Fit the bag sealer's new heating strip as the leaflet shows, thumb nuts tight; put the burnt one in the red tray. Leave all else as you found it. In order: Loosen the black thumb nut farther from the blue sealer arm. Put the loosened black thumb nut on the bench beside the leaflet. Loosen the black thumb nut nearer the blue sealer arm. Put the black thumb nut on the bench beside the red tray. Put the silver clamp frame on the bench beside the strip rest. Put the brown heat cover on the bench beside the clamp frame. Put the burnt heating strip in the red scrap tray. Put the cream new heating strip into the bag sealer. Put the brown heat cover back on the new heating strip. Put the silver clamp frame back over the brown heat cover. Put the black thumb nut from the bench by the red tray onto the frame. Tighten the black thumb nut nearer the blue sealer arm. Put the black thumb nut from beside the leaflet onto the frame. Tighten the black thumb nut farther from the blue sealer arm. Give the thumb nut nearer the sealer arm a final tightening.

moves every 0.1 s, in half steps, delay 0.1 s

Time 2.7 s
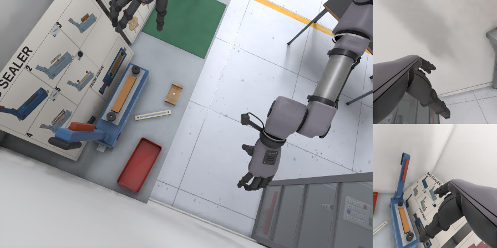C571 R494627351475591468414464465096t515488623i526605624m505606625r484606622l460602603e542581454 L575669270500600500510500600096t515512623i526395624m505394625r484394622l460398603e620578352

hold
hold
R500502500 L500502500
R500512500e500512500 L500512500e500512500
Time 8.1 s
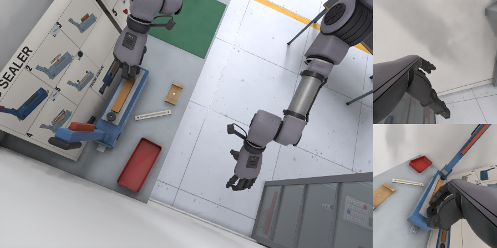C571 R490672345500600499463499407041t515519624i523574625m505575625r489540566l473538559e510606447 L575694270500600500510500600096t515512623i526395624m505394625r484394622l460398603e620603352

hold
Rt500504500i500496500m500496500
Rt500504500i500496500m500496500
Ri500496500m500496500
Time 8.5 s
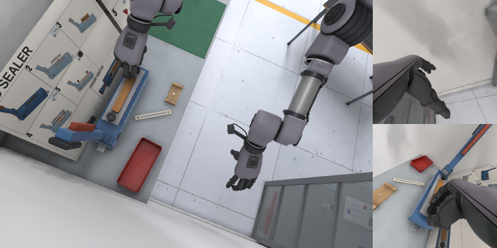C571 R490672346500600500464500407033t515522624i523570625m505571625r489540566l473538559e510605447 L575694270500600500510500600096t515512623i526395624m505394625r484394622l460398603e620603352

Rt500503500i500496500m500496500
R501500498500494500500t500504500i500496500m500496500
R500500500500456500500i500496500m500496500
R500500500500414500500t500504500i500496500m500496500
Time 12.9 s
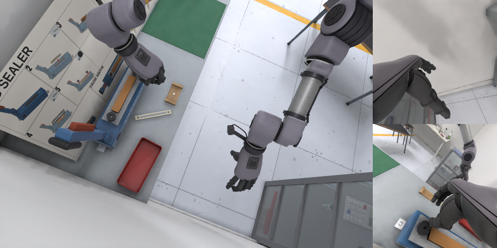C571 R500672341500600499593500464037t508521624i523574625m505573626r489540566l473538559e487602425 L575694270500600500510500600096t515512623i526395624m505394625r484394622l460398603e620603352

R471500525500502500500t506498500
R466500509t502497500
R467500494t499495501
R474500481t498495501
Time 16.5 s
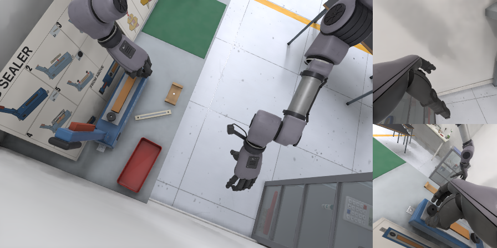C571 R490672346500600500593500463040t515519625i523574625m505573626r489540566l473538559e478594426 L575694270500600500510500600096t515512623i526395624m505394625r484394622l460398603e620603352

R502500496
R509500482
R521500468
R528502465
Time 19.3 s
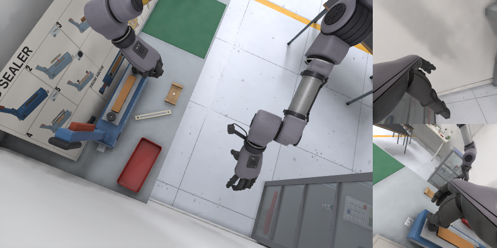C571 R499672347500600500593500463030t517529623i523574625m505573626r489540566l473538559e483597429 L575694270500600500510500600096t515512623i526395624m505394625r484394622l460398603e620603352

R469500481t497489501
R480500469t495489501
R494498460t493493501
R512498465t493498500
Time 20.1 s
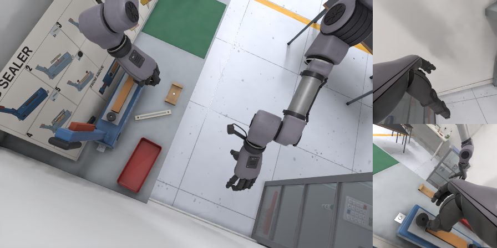C571 R497671339500600500593500463046t510513624i523574625m505573626r489540566l473538559e485601422 L575694270500600500510500600096t515512623i526395624m505394625r484394622l460398603e620603352

R521502532t505509500
R503502540t508507500
R484502539t508501501
R469500524
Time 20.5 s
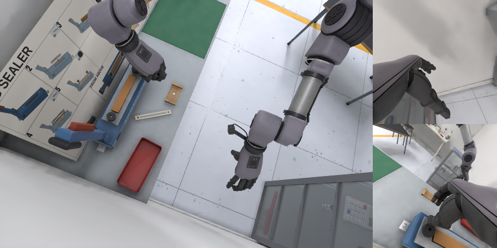C571 R501671345500600500593500463033t514525624i523574625m505573626r489540566l473538559e486601427 L575694270500600500510500600096t515512623i526395624m505394625r484394622l460398603e620603352

R463500510t502495501
R456502497t500494500
R453502491t498492500
R466500491t496493500
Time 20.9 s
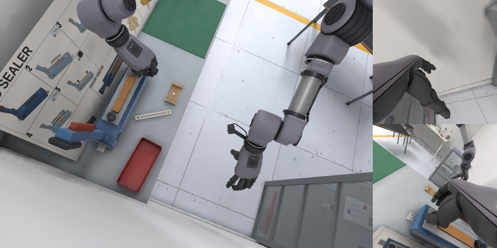C571 R493672347500600500593500463035t520523624i523574625m505573626r489540566l473538559e480595428 L575694270500600500510500600096t515512623i526395624m505394625r484394622l460398603e620603352

R487500495t496497500
Rt498500500
Rt499501500
R500500496
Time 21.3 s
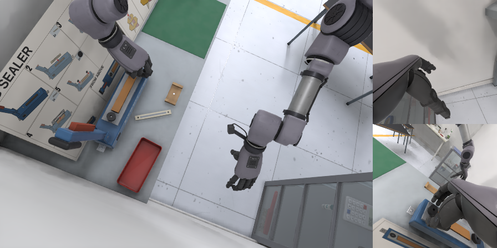C571 R491672346500600500593500463040t515519624i523574625m505573626r489540566l473538559e478594426 L575694270500600500510500600096t515512623i526395624m505394625r484394622l460398603e620603352

R509498482
R521498468
R528498465
R529500475t500502500
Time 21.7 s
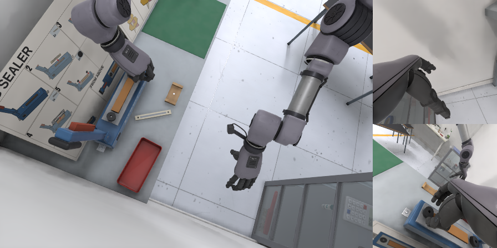C571 R493672342500600500593500463042t515517624i523574625m505573626r489540566l473538559e481597424 L575694270500600500510500600096t515512623i526395624m505394625r484394622l460398603e620603352

R535500489t500506500
R539500503t501508500
R533500520t503509500
R521502534t505507500
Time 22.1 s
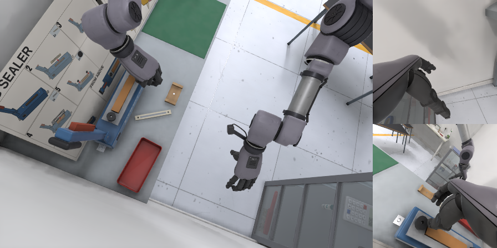C571 R498671339500600500593500464042t511517625i523574625m505573626r489540566l473538559e486602422 L575694270500600500510500600096t515512623i526395624m505394625r484394622l460398603e620603352

R499502540t505503500
R484500534
R471500521t502498500
R467500507t500496500
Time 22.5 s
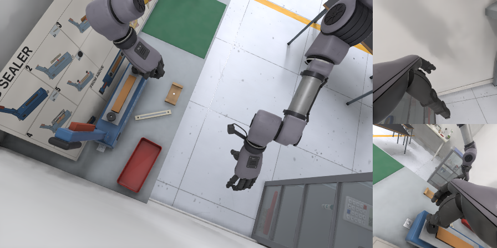C571 R500671346500600500593500463033t517526624i523574625m505573626r489540566l473538559e484598428 L575694270500600500510500600096t515512623i526395624m505394625r484394622l460398603e620603352

R467500494t498493500
R469500481t496491501
R481500467t495491501
R496498461t493494501
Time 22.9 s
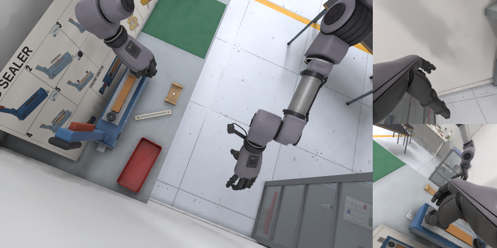C571 R493672346500600500593500463038t520521624i523574625m505573626r489540566l473538559e480595427 L575694271500600500510500600096t515512623i526395624m505394625r484394622l460398603e620603352

R514498465t494498500
R527500476t496502499
R532500490t498504499
R537500504t500506499
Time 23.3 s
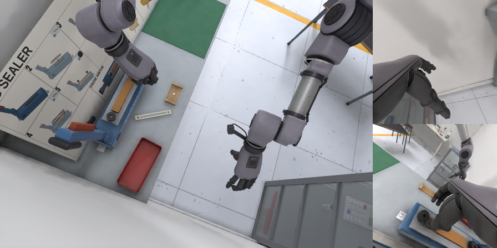C571 R496671339500600500593500463044t512515624i523574625m505573626r489540566l473538559e484600422 L575694270500600500510500600096t515512623i526395624m505394625r484394622l460398603e620603352

R531500519t503506500
R521500532t505507500
R506502544t507504501
R489502546t507500501
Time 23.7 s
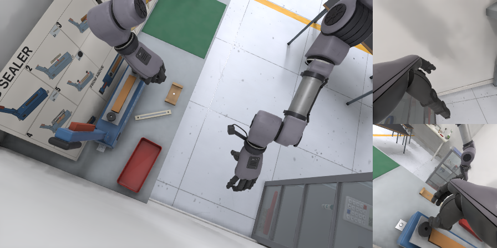C571 R501671343500600500593500464035t511524623i523574625m505573626r489540566l473538559e486602425 L575694270500600500510500600096t515512623i526395624m505394625r484394622l460398603e620603352

R470500531t504498501
R459500512t501500500i500498500m500498500
R454502493t499503500
R458504482t499512497i500494499m500494498r500501498l500500499
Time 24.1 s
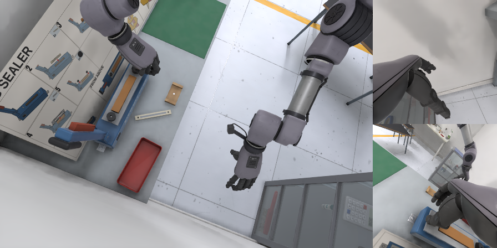C571 R495671348500600500593500463035t517523624i523573625m505572626r489540566l473538559e480595430 L575694270500600500510500600096t515512623i526395624m505394625r484394622l460398603e620603352

R473502483t499500500i500499500m500499500r500501500l500500501
Rt499497500
Rt498493501r500500501l500500501
Rt499496501
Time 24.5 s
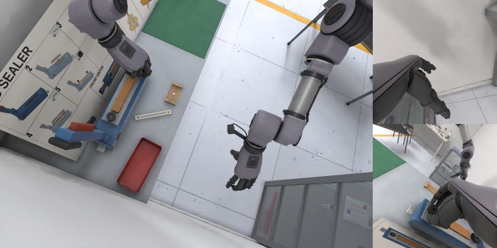C571 R490672346500600500593500463030t516526624i523571625m505570625r489541566l473538560e478594426 L575694270500600500510500600096t515512623i526395624m505394625r484394622l460398603e620603352

R500500500500506500500t500499500
R500498500500542500500
R500498500500582500500
R498498504500602500500
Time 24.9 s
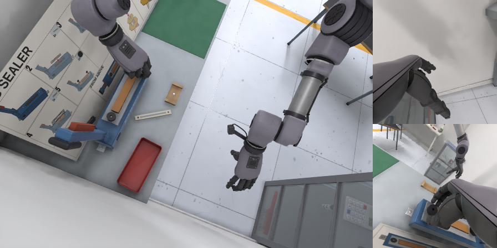C571 R491672345500600500588500453034t515522624i523571625m505571626r489541566l473538560e477593428 L575694270500600500510500600096t515512623i526395624m505394625r484394622l460398603e620603352

R502500501498606499500
R504500497497606501500
R504500497497608501500
R503498499499608502500
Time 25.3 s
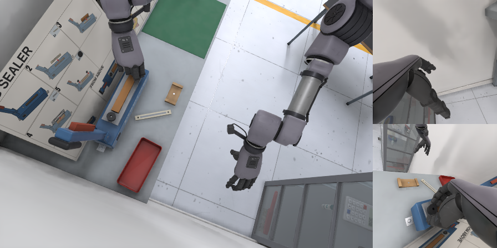C571 R490672346501600501526501404033t515523624i523571625m505571626r489541566l473538560e485593442 L575694270500600500510500600096t515512623i526395624m505394625r484394622l460398603e620603352

R501498498499610502500
R501500498498608504500
R501500498498610504500
R501500498501608503500
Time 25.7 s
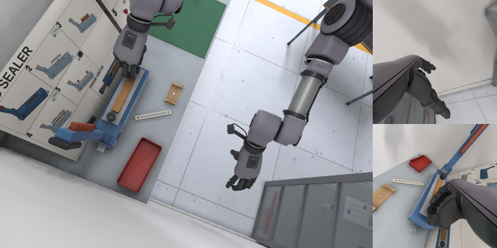C571 R490671346501600500461501408033t515523624i523571625m505571626r489541566l473538560e510605447 L575694270500600500510500600096t515512623i526395624m505394625r484394622l460398603e620603352

R499500497501610503500
R498500499501608503500
R500500500501608503500
R500500500502608501500
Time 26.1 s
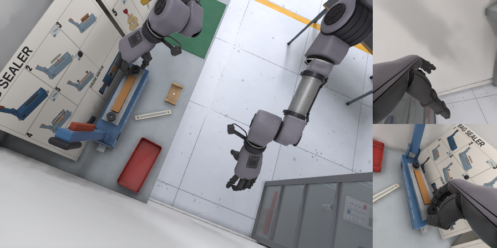C571 R490671346501600499405501468033t515523624i523571625m505571626r489541566l473538560e531615436 L575694270500600500510500600096t515512623i526395624m505394625r484394622l460398603e620603352

R499498497502610501500t500501500i500498500m500498500
R498498499504608502500t500504500i500495500m500494500
R500498500504600502500
R500498500502566501500t500504500i500495500m500494500
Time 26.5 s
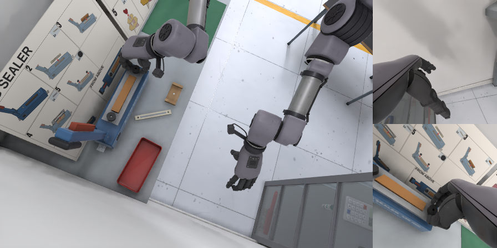C571 R490672346500600499409501542028t515525624i522568625m505567626r489541566l473538560e536620417 L575694270500600500510500600096t515512623i526395624m505394625r484394622l460398603e620603352

R500498500502528501500t500503500i500495500m500494500
R501500503503506499500t500503500i500495500m500499499
Rt500499500i500495500m500500499
R500500500500492500500t500504499i500498499m500496498
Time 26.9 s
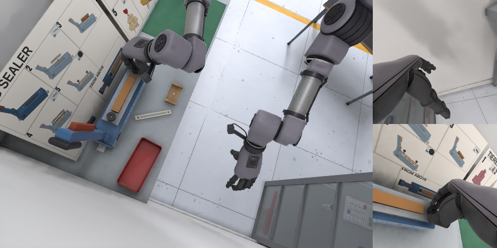C571 R490671346500600500420500560022t515527624i522564626m505563626r489541566l473538560e534621409 L575694270500600500510500600096t515512623i526395624m505394625r484394622l460398603e620603352

R500502500500458500500t501511497i500494498m500492498r500500498l500500498
R502502501500420500500t501513497r500500497
R502502501500396500500t501514496i500494498m500492497l500500497
R502500501500390500500t500515496i499493498m500492497r500500497
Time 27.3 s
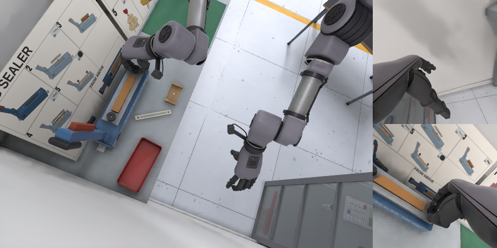C571 R490671346500600500404500527019t516528624i522562625m505562625r489541564l473538558e536620415 L575694270500600500510500600096t515512623i526395624m505394625r484394622l460398603e620603352

R502500501500390500500t500517495m500491496r500500497l500500498
R502500501500390500500t500519494i499491497m500490496l500500498
R501500503498392499500t500520494r500500497l500500498
R501500503498392499500l500500498
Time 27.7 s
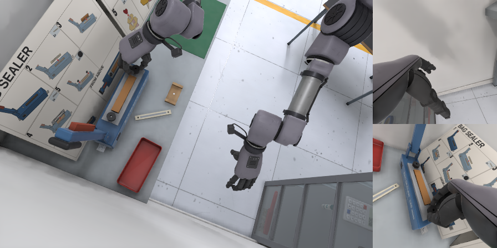C571 R490671345500600501408500460018t517529624i522562625m505562625r489541561l473538556e531616434 L575694270500600500510500600096t515512623i526395624m505394625r484394622l460398603e620603352

R501500503498390499500t499519494m500489496r500501497l500501498
R501500503498392499500
R499500502499392497500r500501498l500501498
R499502502499392497500
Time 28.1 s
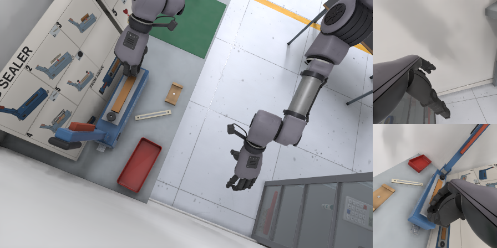C571 R491671345499600500469500405018t516529624i522562625m505562625r488542557l473539553e512606447 L575694270500600500510500600096t515512623i526395624m505394625r484394622l460398603e620603352

R498500504499392497500
R498500504501392498500m500489495r500501499l500501499
R497502501501392498500
R497502501501390498500
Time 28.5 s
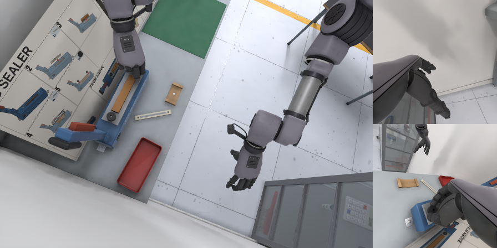C571 R491671346499600500543500410018t516529624i522562625m505562625r488542556l472539552e486593443 L575694270500600500510500600096t515512623i526395624m505394625r484394622l460398603e620603352

R497500501501390498500
R497500501501390498500
R497500501501390498500
R497500501503392499500
